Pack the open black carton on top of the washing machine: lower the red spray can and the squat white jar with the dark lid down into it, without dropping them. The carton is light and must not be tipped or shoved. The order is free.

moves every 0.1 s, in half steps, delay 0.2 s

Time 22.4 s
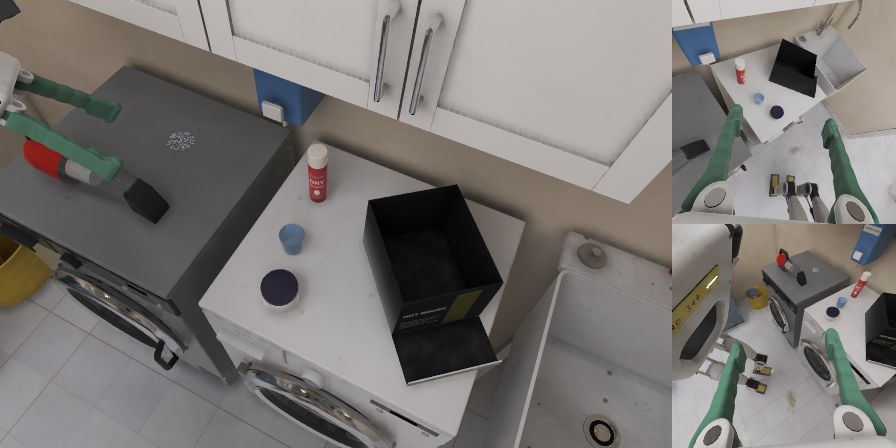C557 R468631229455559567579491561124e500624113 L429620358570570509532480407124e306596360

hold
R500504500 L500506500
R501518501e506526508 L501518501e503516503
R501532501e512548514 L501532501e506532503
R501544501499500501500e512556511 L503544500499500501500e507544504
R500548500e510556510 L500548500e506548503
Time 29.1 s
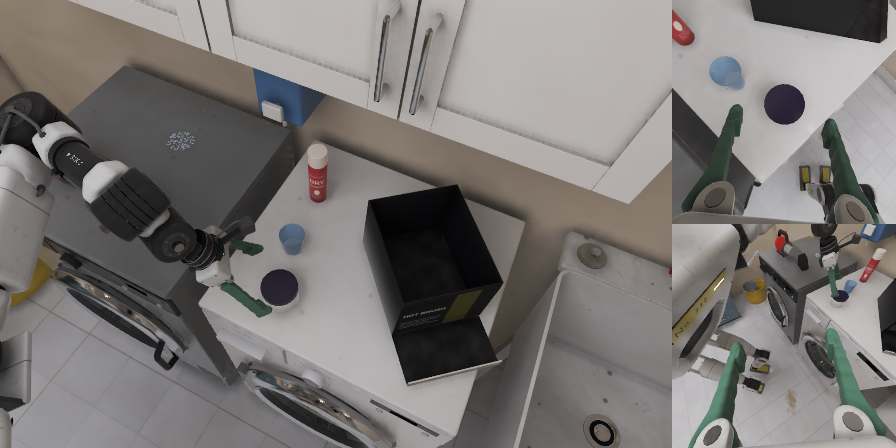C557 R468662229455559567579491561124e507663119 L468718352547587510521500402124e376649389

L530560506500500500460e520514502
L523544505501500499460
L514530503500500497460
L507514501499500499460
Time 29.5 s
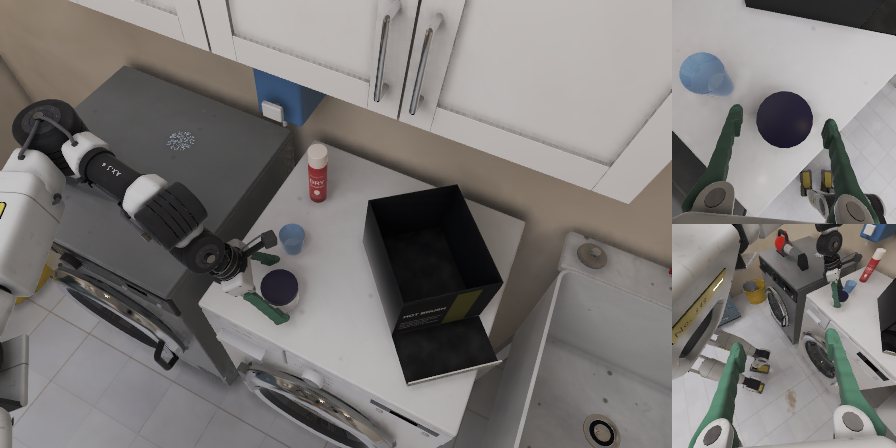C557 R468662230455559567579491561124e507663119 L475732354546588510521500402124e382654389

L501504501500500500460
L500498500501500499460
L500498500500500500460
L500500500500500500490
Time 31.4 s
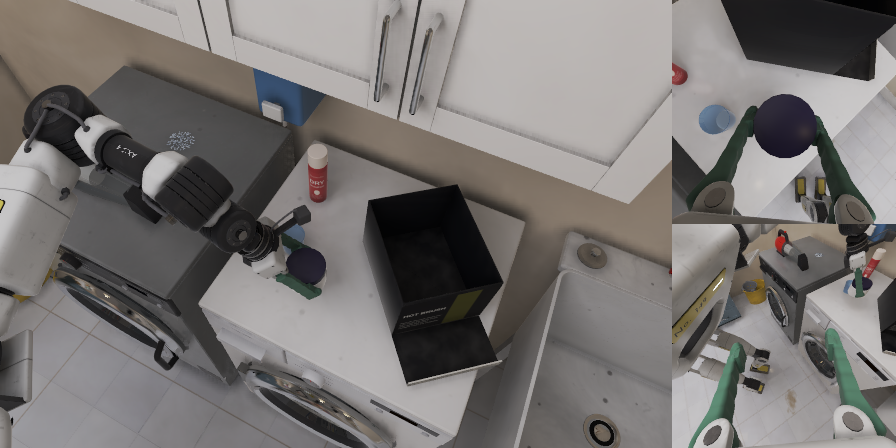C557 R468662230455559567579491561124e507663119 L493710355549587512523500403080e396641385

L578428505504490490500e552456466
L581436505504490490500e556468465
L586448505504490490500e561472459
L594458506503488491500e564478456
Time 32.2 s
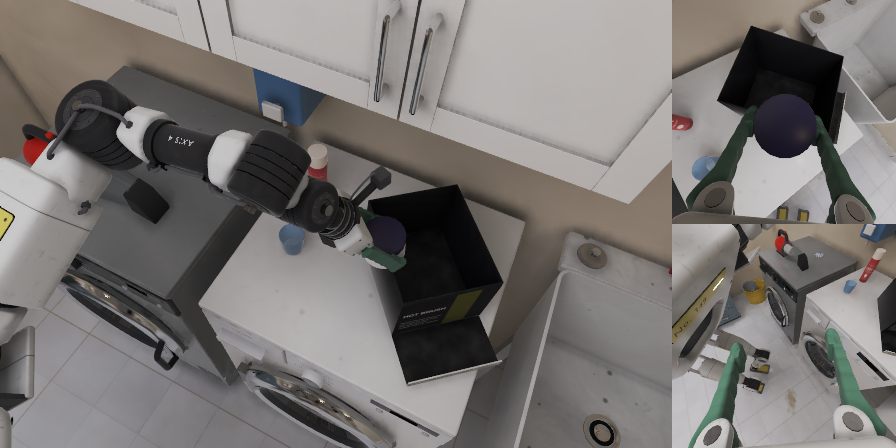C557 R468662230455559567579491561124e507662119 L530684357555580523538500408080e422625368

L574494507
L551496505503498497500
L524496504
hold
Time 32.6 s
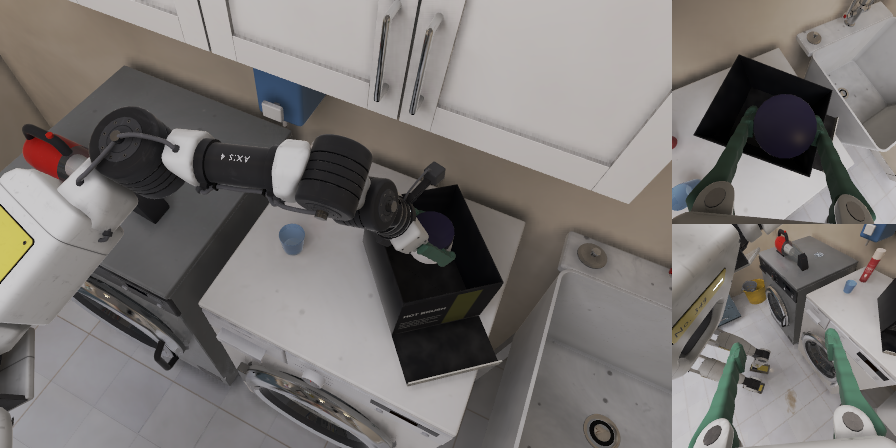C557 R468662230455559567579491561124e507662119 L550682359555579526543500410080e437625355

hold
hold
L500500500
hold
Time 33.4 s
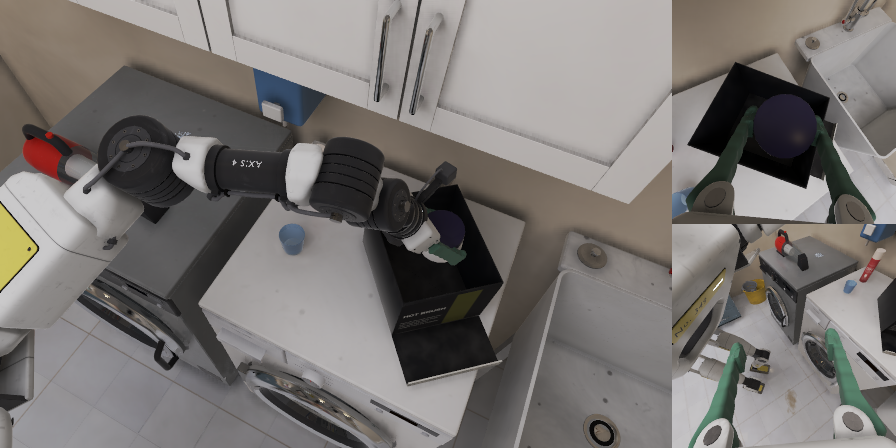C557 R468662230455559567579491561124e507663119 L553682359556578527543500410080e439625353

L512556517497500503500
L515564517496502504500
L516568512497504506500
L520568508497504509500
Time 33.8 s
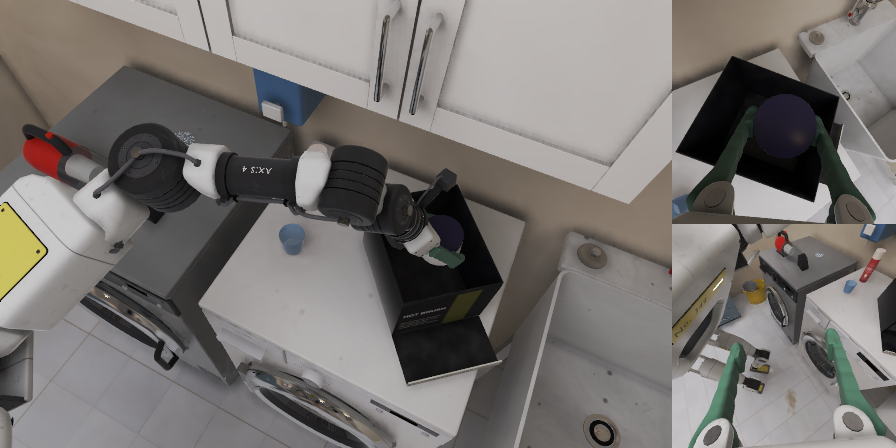C557 R468662230455559567579491561124e507663119 L555692362555580526543500410080e441629353

L521568504496504510500
L521570501496504510500
L520570500497504509500
L520568497497504509500
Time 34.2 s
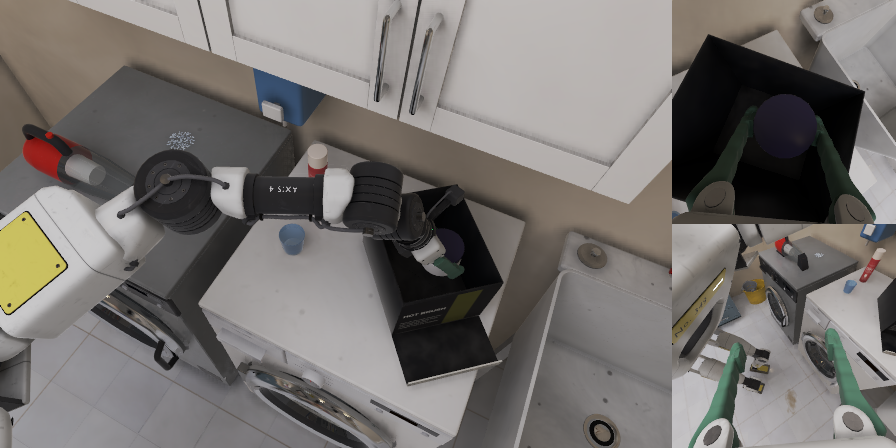C557 R468662230455559567579491561124e507662119 L560707364550584522540500408080e447638349

L518568495497504506500
L515568495499502504500
L511560497
L507546498
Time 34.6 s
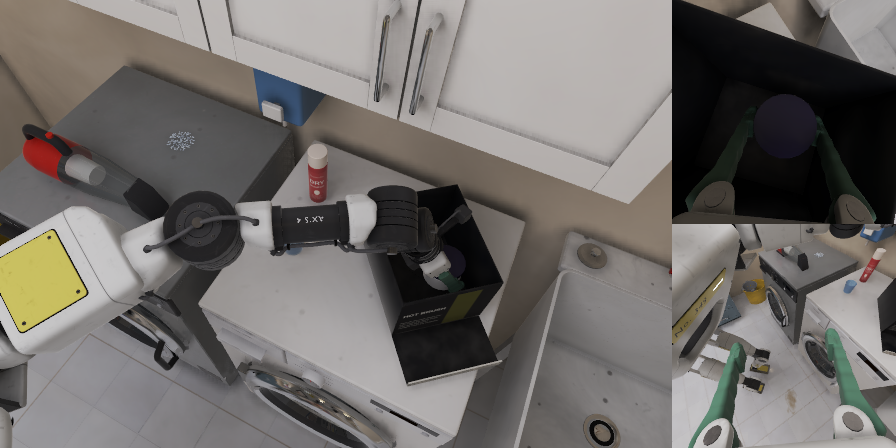C557 R468662229455559567579491561124e507662119 L564723363545587518537500407080e456647339

L503532500500500500500
L500522497
L500510500
hold
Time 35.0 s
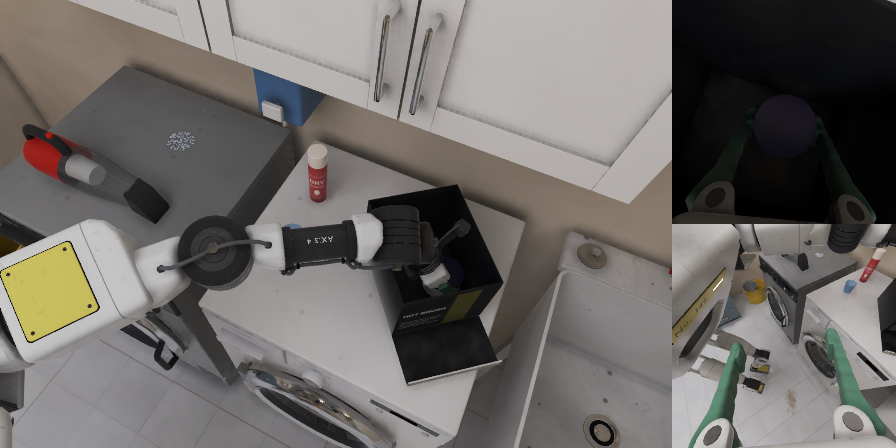C557 R468662230455559567579491561124e507663119 L565733363545588518537500407080e459655334

hold
hold
L500500500500500500527
hold
hold
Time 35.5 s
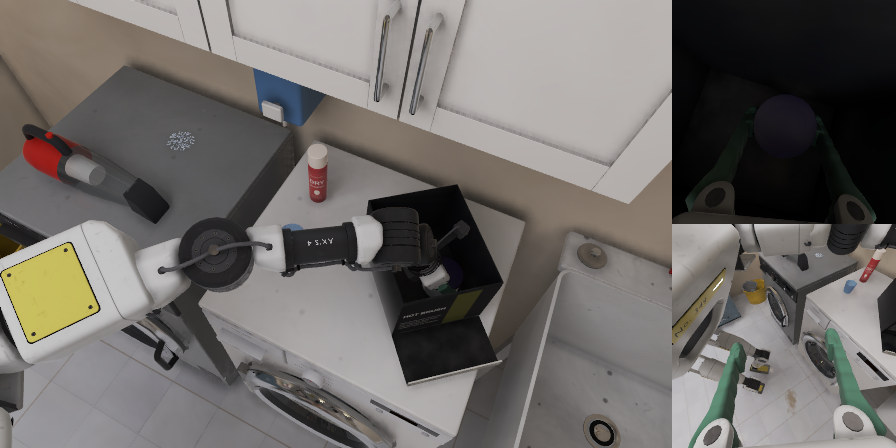C557 R468662230455559567579491561124e507663119 L566734363545588518537500407080e459656333

hold
hold
hold
hold
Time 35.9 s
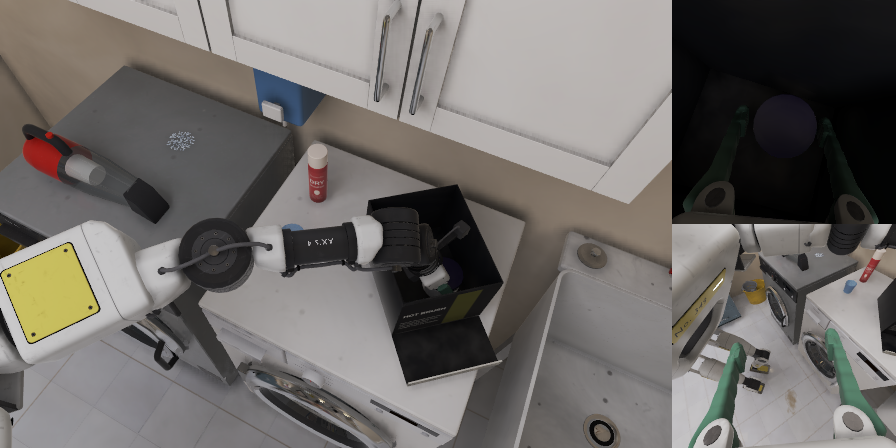C557 R468662230455559567579491561124e507663119 L566734363545588518537500407107e459656333

hold
L499482499
L494460500501502499500
L487432505501504496500
L476414508501504493500
L462408514503504491500
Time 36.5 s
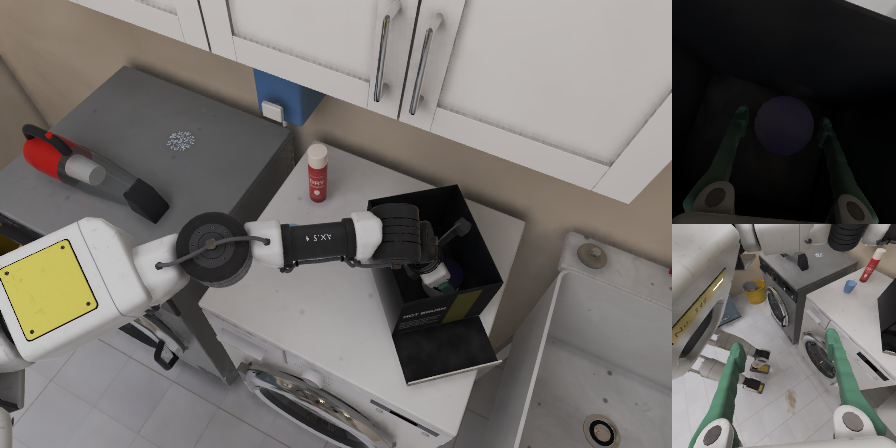C557 R468662229455559567579491561124e507663119 L565730363545587518537500407107e458653336

L449414518503502491500
L437424523503500491500
L427432527503496491500
L427434527504492493500
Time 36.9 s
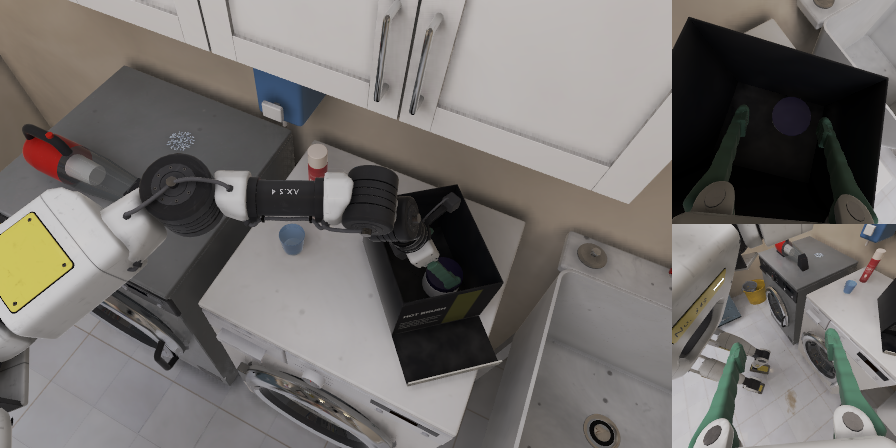C557 R468662229455559567579491561124e507663119 L557711366551584519535500406107e445641353

L430432527504488493500
L427438530503486494500
L420454540503484497493e436476535
L415474549503482497500e436486535
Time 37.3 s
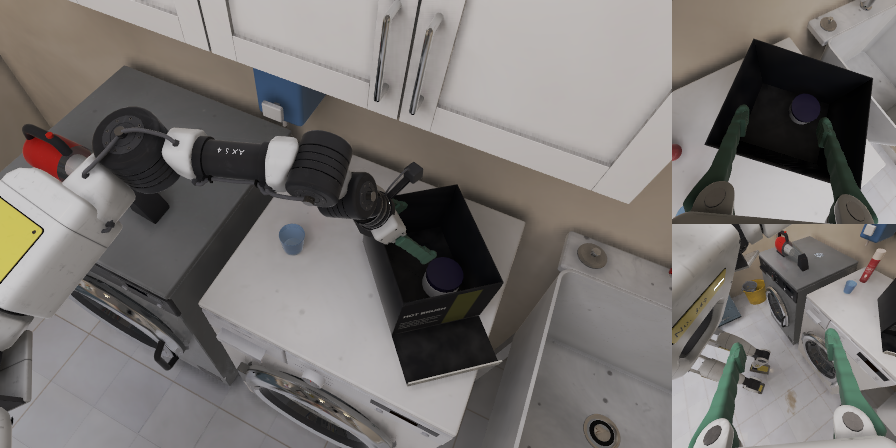C557 R468662230455559567579491561124e507663119 L542695372556579525540501408107e428634368

L411490553501480499500e433496535
L409504554501480499500e434504534
L411510556501480499500
L414512556501480499500
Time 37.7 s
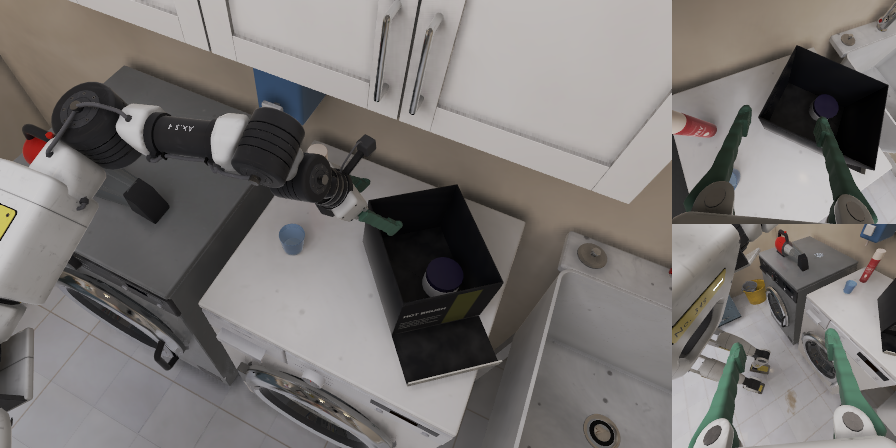C557 R468662229455559567579491561124e507663119 L523688381555576534552501414100e412631376

L414514556501480499500
L415518557501480499500
L416522558501482499500
L421526560501486499500
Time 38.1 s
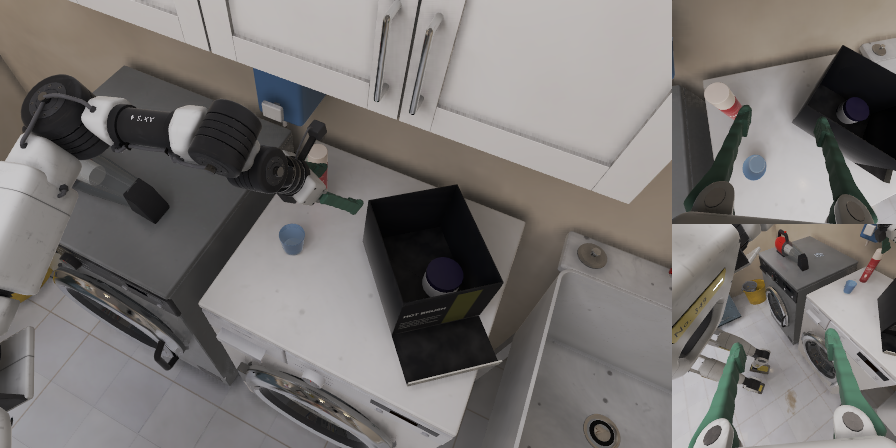C557 R468662230455559567579491561124e507663119 L503690393551575543564501423100e397635383

L428528558501488499500e430526516
L449526548501492499500
L472522535500494500500
L491514519
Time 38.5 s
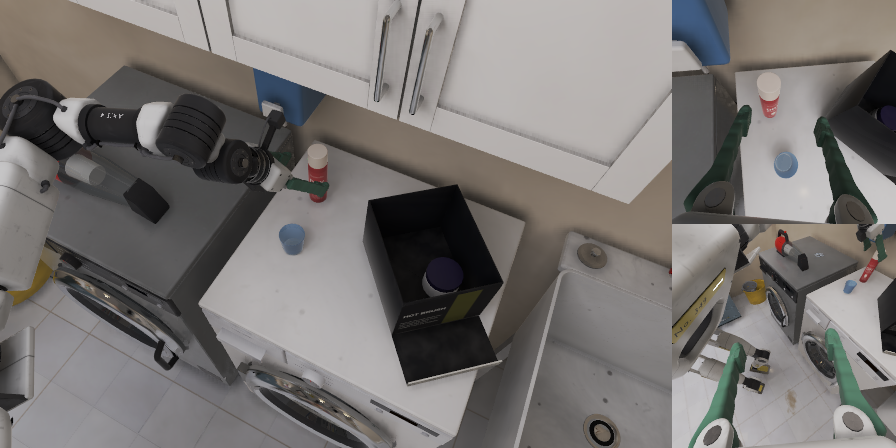C557 R468662230455559567579491561124e507663119 L486696406547573549572500431100e381642388

L499506504500500500500
hold
hold
L500500500
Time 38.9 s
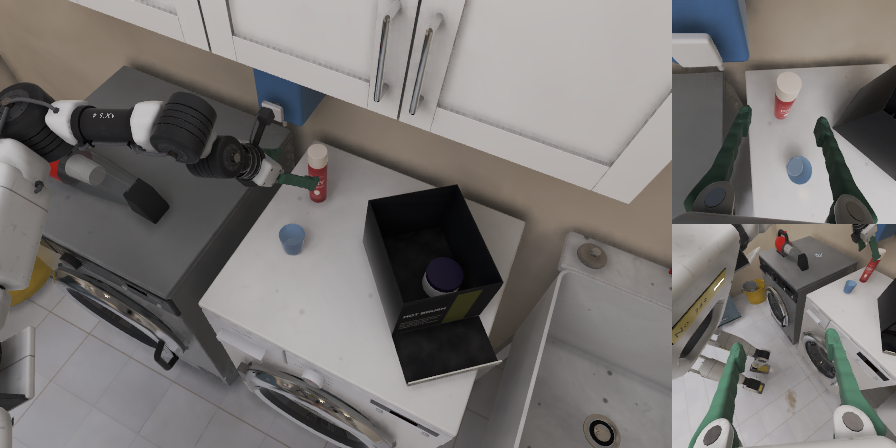C557 R468662230455559567579491561124e507663119 L482699411546573550574500433100e377644389

L500500500
L506506506
L513516515
L526534528
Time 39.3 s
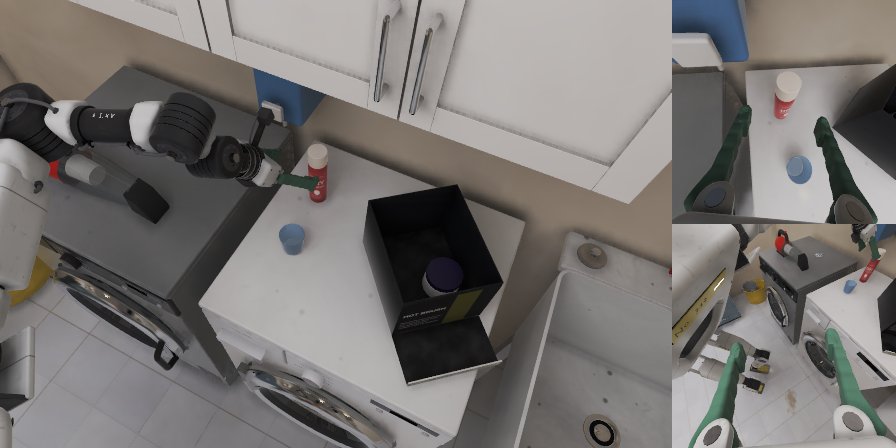C557 R468662230455559567579491561124e507663119 L482699411546573550574500432100e377644389

L539552540
L543558547
L538552544501500499500
L530540535501500499460
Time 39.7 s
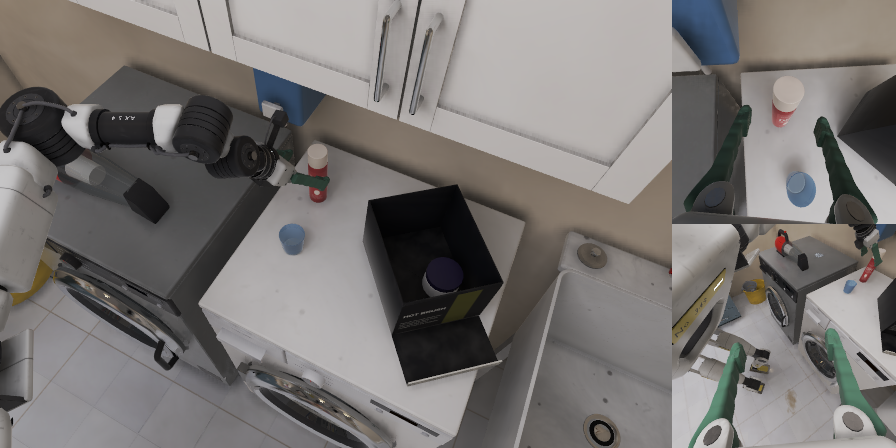C557 R468662229455559567579491561124e507663119 L489708418546573550574500433100e381646389

L522528524501500499460e518504498
L514518514501500499460e510502498
L506506506500500497460
L501500501499500499460
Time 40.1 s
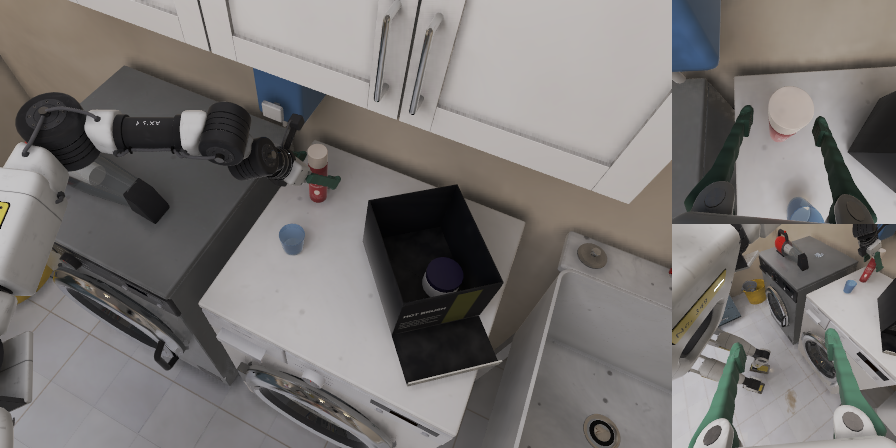C557 R468662230455559567579491561124e507663119 L495716425546573551574500433089e386649388

L497502500500500500460
L500500500501500499460
L500500500500500500490
L500500500500500500490
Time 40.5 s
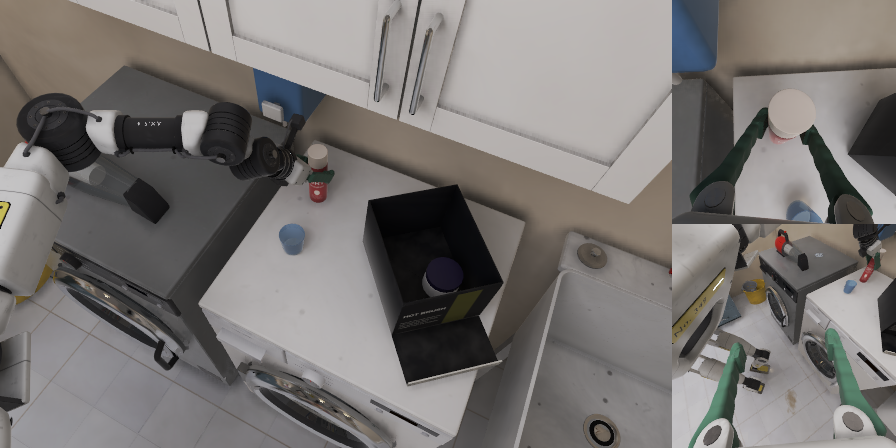C557 R468662229455559567579491561124e507663119 L495716425546573551574500433045e387649388

L500500500500500500490
hold
hold
hold
hold
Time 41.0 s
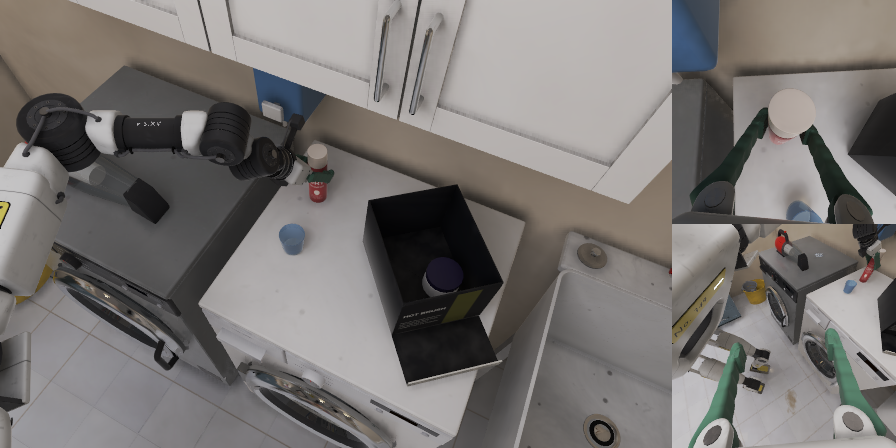C557 R468662229455559567579491561124e507663119 L495716426546573551574500433044e386649388

L501484493
L504464484
L506440467503500500500
L510424452506498497500e518466493
L513418440508498494500e518460490
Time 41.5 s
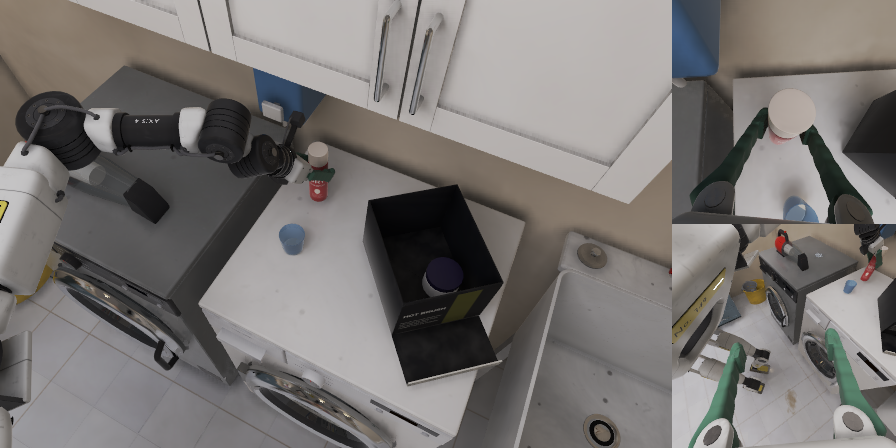C557 R468662230455559567579491561124e507663119 L496711423546573551574500433044e387648388

L517420436510500493500
L520422433510502493500
L524422432511504491500
L527424432514508488500
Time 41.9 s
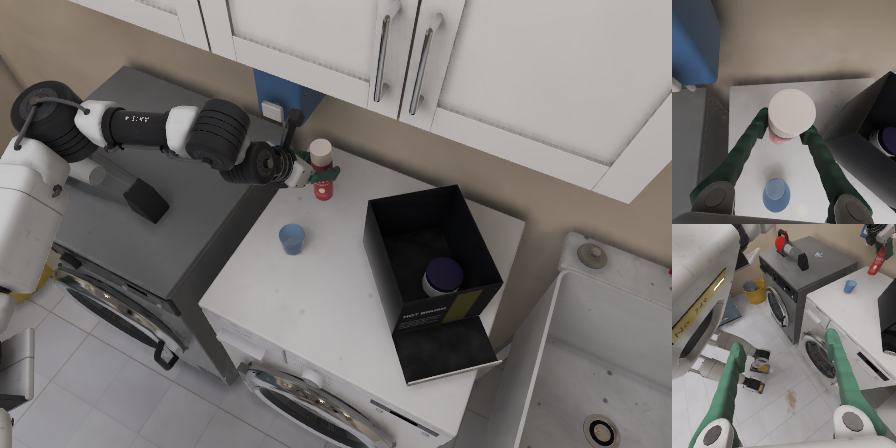C557 R468662230455559567579491561124e507663119 L499694410550567555574500433044e390641386

L530426431514510486500
L537430433512510487500e528466482
L548434435512510487500e538464478
L564444442511508488500e552468472
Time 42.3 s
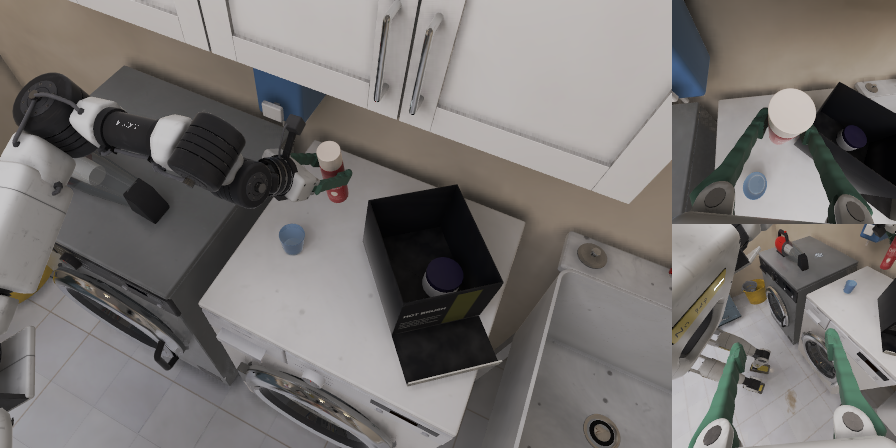C557 R468662230455559567579491561124e507663119 L505678395559556558570501428044e396634383

L578458453508502489500e567474465
L591478471507494490500e589482453
L597494482506488494500e601486441
L593502487503482497500
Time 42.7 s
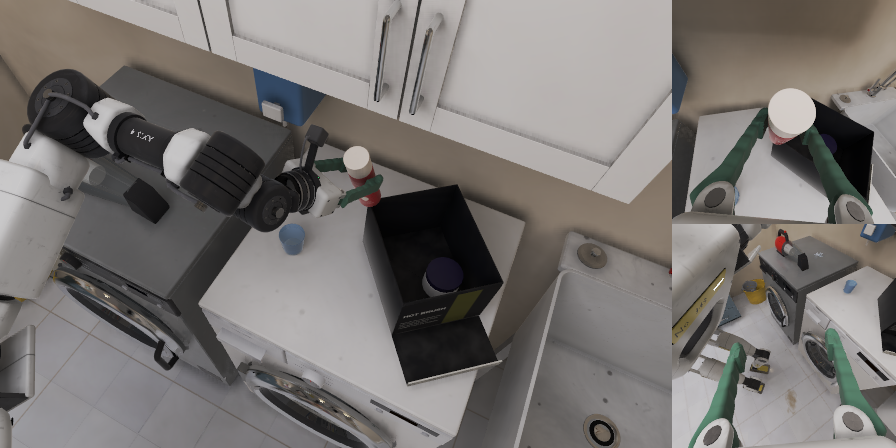C557 R468662230455559567579491561124e507663119 L520667383565547560567500426044e407627377

L589502485501478499500
L582498478499478501500
L573494470496480502500e594480390
L564492467496484502500e573472389
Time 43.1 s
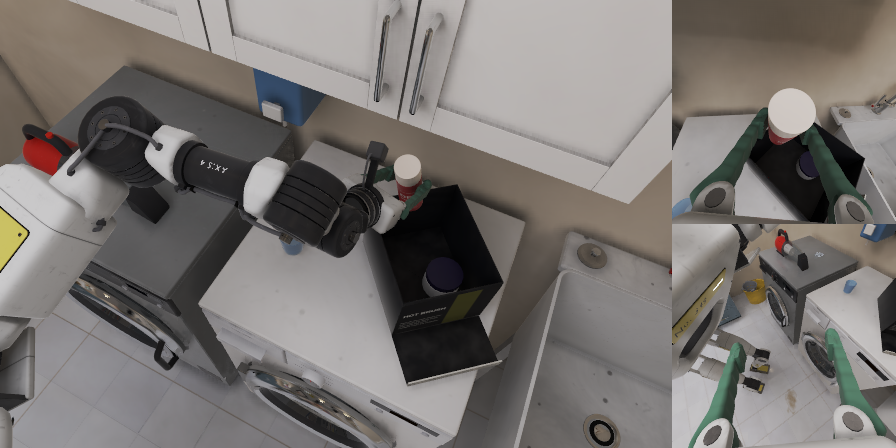C557 R468662230455559567579491561124e507662119 L541667380556545569577500437044e431625361

L550486471e550480415
L531488480500496500500e529492447
L513492493
hold
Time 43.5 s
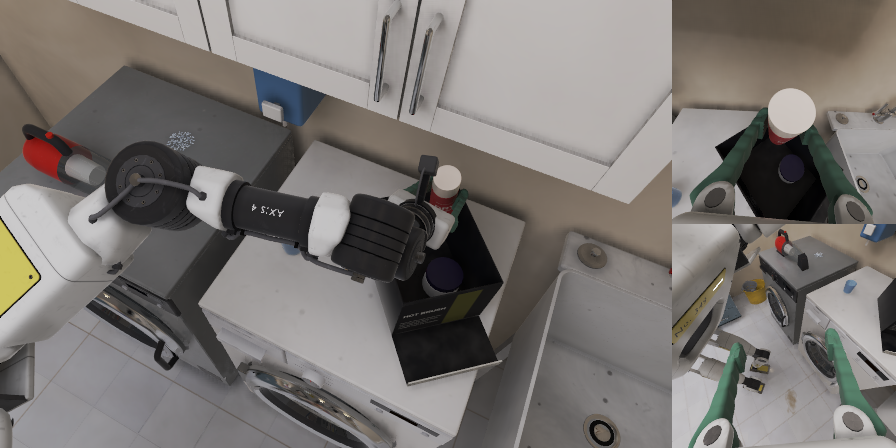C557 R468662229455559567579491561124e507662119 L554665373549548573583500444044e447621339

L499500501
hold
L499504501
L499520504
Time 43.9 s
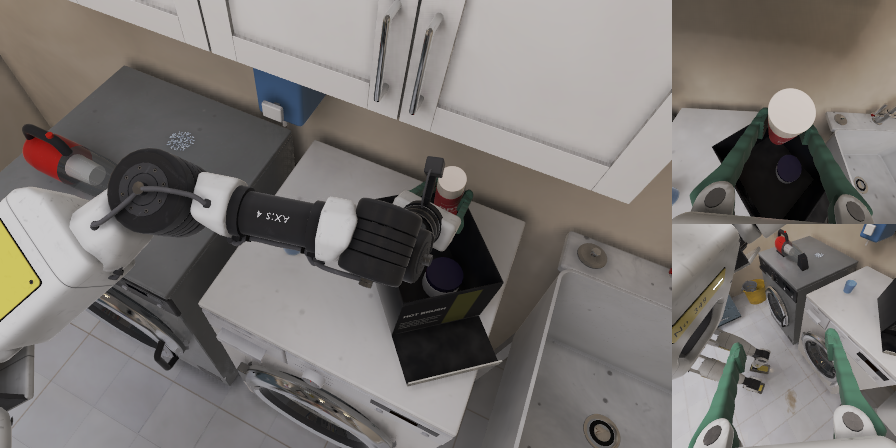C557 R468662230455559567579491561124e507662119 L555664373548547573583500445044e449621336

L499544510496500502500
L502570516492500506500
R500500500 L505586521486500509500
L506594522480500512500
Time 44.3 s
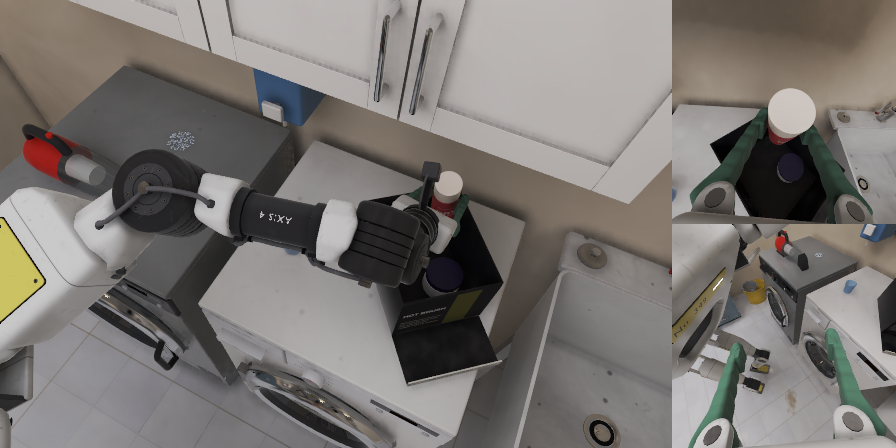C557 R468662229455559567579491561124e507662119 L554671374548550572584500445044e449623338

L509594522478500515500
L509594522478498515500
L510592518480498512500
L510584515486500509500
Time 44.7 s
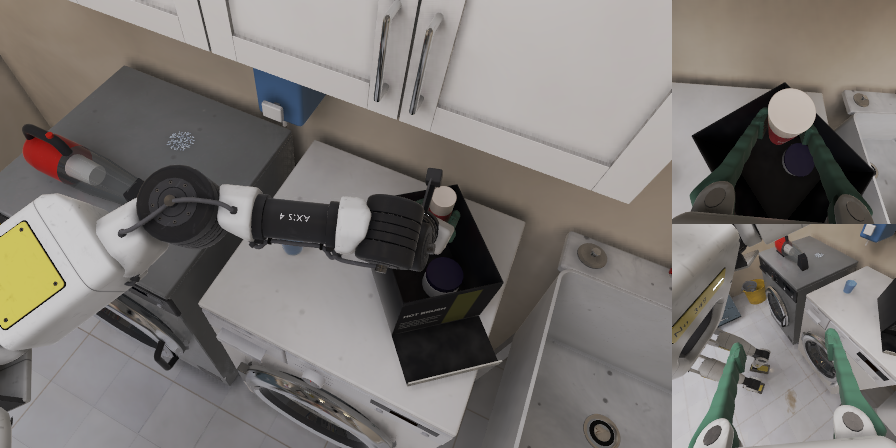C557 R468662230455559567579491561124e507662119 L556692380541565564584500446044e452633339

L506572511493500504500
L503554506
L503538503500500500500
L500526503
